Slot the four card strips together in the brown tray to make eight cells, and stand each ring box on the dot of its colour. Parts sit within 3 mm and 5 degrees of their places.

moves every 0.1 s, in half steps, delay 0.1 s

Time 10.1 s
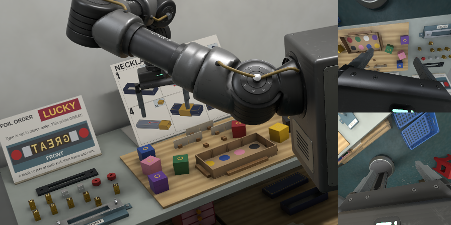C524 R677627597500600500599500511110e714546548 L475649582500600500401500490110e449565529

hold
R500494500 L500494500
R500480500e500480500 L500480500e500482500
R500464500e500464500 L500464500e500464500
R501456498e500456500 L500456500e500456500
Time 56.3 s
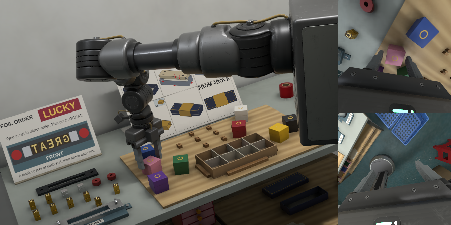C524 R705617589500600500599500485110e729536532 L455698603500600500571500571057e441596553

hold
hold
L500490500
L500474500
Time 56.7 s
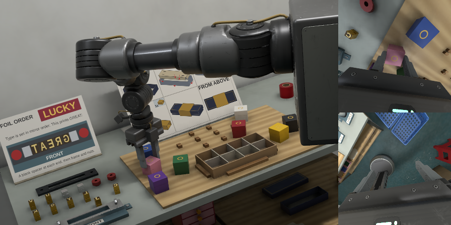C524 R705617589500600500599500485110e729536532 L455698603500600500571500571045e441596553

L503448499
L507420500
L534416506500504500500
L578438513500512500500
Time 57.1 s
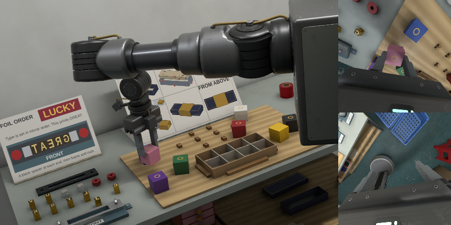C524 R705617589500600500599500485110e728536532 L457684603500600500571500570045e440594549

L611468521500518500500
L627488526498518499500e530482578
L629498526498520499500e540480591
L628500525498520499500e547482596
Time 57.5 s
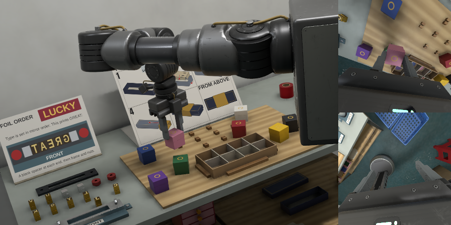C524 R705617589500600500599500485110e728536532 L479679607500600500579500562045e443592559

L628500520500520500500e557486598
L627500522500520500500
L623504521500520500500
L617514523499518497500
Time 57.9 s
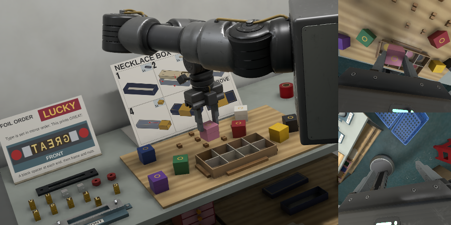C524 R705617589500600500599500485110e729536532 L509680612499600500588500548045e460589585

L593526516499514497500
L560534511
L527530503500502500500
L507518500
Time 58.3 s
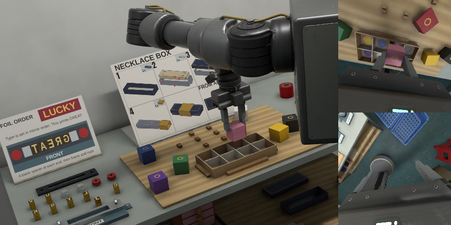C524 R705617589500600500599500485110e729536532 L523686615500600500591500542045e471592595

L500508500
hold
hold
hold
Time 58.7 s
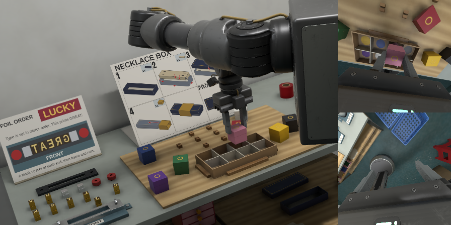C524 R705617589500600500599500485110e729536532 L523687615500600500591500542045e471593596

hold
hold
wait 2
L501512498e504502505
L501526498e505508503
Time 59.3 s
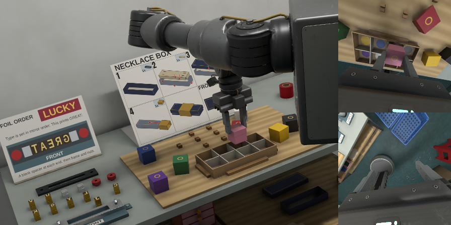C524 R705617589500600500599500485110e729536532 L523687615500600500591500542045e471593596

L502538501
L500546500
L500540500
L500526500
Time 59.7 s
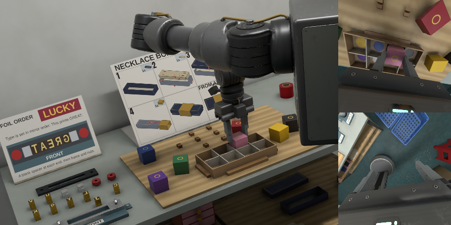C524 R705617589500600500599500485110e728536532 L523696615500600500591500542045e473598597

hold
hold
hold
hold
L500500500500502500518
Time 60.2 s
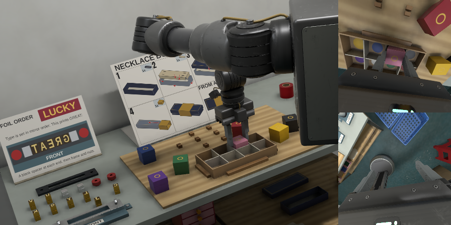C524 R705617589500600500599500485110e728536532 L523698615500600500591500542045e473599597

hold
L500500500500500500500
hold
hold
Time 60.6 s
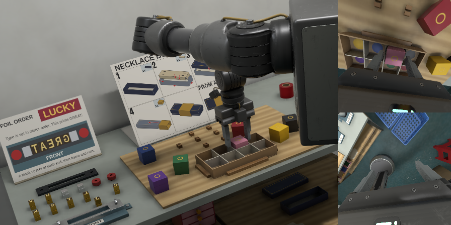C524 R705617589500600500599500485110e728536532 L523698615500600500591500542063e473599597

hold
L498496499
L498482499
L497464498
L477444492500508500500
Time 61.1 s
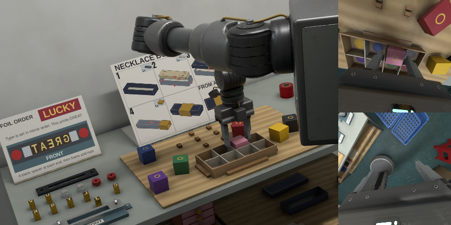C524 R705617589500600500599500485110e728536532 L523695615500600500591500542063e472597596

L450436481500516500500
L416454468500526500500
L388478459500532500500
L376496456500536500500e417496394
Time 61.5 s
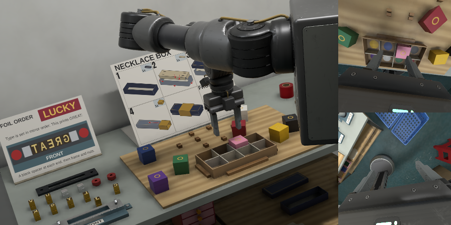C524 R705617589500600500599500485110e729536532 L510685610500600500596500528063e458592582

L379504458500536500500e427500394
L388510459500534500500
L400514462499530502500
L433520475499520502500
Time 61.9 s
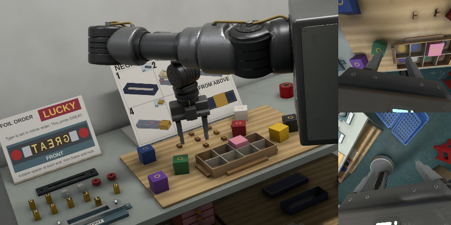C524 R705617589500600500599500485110e729536532 L485686602501600500600499504063e444593561

L464522488499510502500
L486516496
hold
hold
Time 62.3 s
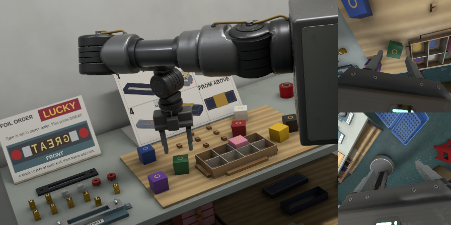C524 R705617589500600500599500485110e729536532 L478689599500600499600500497063e443594558

hold
hold
hold
hold
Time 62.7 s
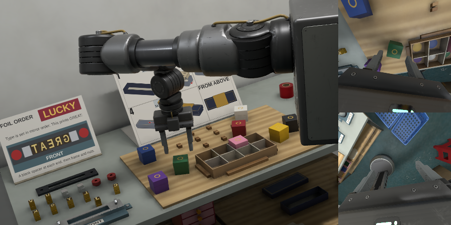C524 R705617589500600500599500485110e729536532 L478689599500600500600500497063e443594558

L500508500
L500518500
L498532499
L497538501
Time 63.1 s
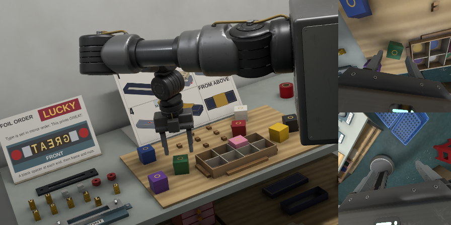C524 R705617589500600500599500485110e729536532 L478691599500600500600500497063e443594558

L497532501
L500522500
L500510500
L501504498
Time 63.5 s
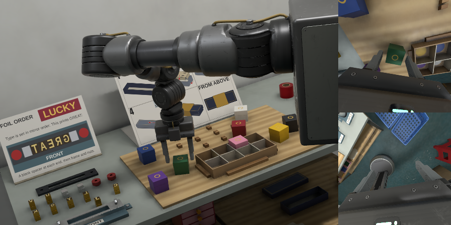C524 R705617589500600500599500485110e729536532 L477698599500600499600500497063e444596561

hold
hold
L500498500501500498481
hold
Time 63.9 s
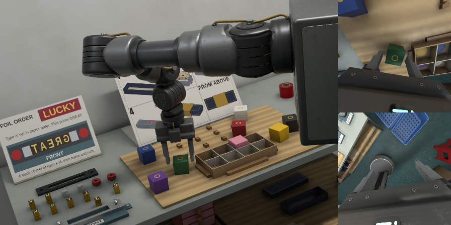C524 R705617589500600500599500485110e729536532 L478698599500600500600500497063e444596560

hold
hold
hold
hold
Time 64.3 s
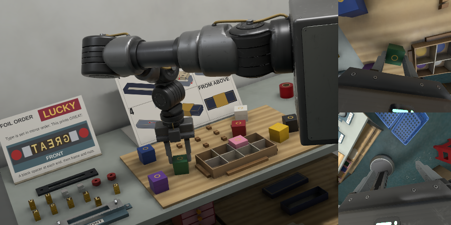C524 R705617589500600500599500485110e729536532 L478698599501600500600499497045e444596560

L500498500
L500484500
L500466500
L503438499
L512418501500498500500
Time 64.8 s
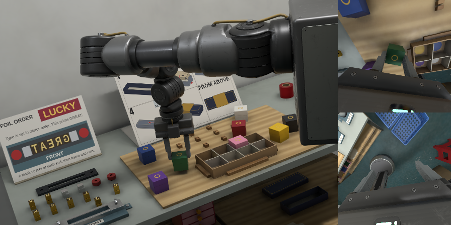C524 R705617589500600500599500485110e729536532 L478691599501600500600499497045e443595557

L548426503499488502500
Re500502500 L588450505499476502500e527474561
L614474509499470502500
L622490511500468500500
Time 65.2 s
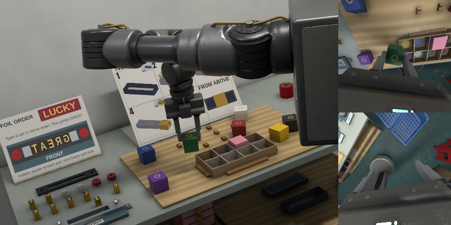C524 R705617588500600500599500485110e729536532 L490680600500600501600500508045e445591562

L626500509498468499500
L621502506498466499500
L611508506501468498500e584496594
L601516507501472498500e586498584
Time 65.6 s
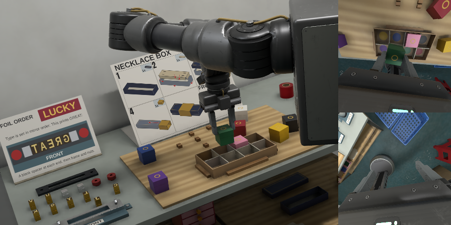C524 R705617589500600500599500485110e729536532 L518680602500600500594500534045e464589589

L572524504500482500500e564508559
L539528502
L513520502
L503510499
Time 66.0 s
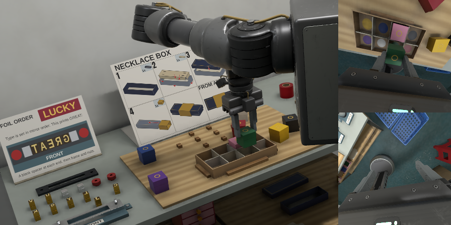C524 R705617589500600500599500485110e729536532 L529685602499600500591500541045e474591598

hold
hold
hold
hold
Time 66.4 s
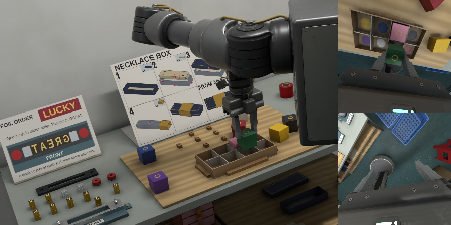C524 R705617589500600500599500485110e729536532 L529686602500600500591500541045e474592598

L497500501
hold
hold
hold
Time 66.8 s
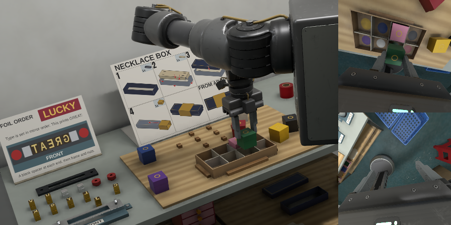C524 R705617589500600500599500485110e729536532 L529686602500600500591500541045e474592598

hold
L500512500
L498528499
L498546499
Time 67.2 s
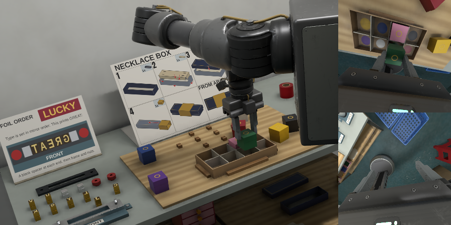C524 R705617589500600500599500485110e729536532 L529688602500600500591500541045e474594598

L498552499
L500544500
L500526500
L501512498
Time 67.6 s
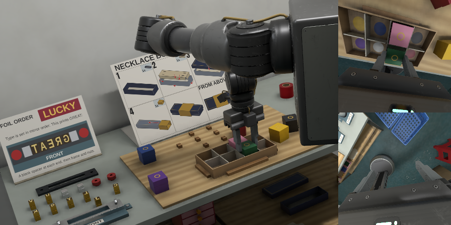C524 R705617589500600500599500485110e729536532 L529697602500600500591500541045e475600598

hold
hold
hold
L500502500498500499517
hold
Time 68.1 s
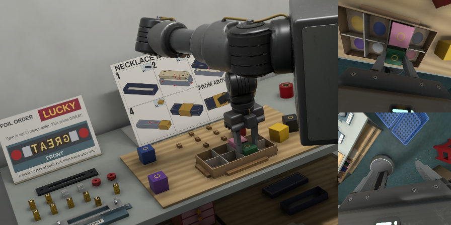C524 R705617589500600500599500485110e729536532 L529698602500600500591500541045e475600598

hold
hold
L500496500
L500482500
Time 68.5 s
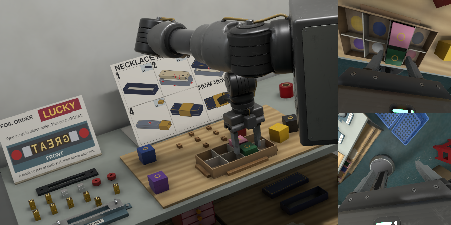C524 R705617589500600500599500485110e729536532 L529698602500600500591500541062e475600598

L501464503
L501446520500494500500
L504436548500484500500
L507452584500466500500e516462513
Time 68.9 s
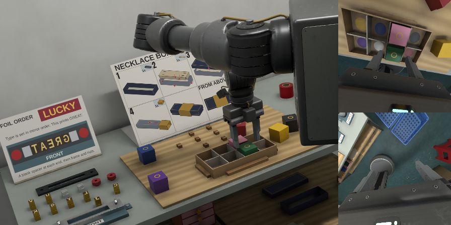C524 R705617589500600500599500485110e729536532 L529691604500600500590500543062e474596598

L508478611500452500500e535474523
L510494626500446500500e545492530
L509500628500446500500e553502533
L508500625500446500500
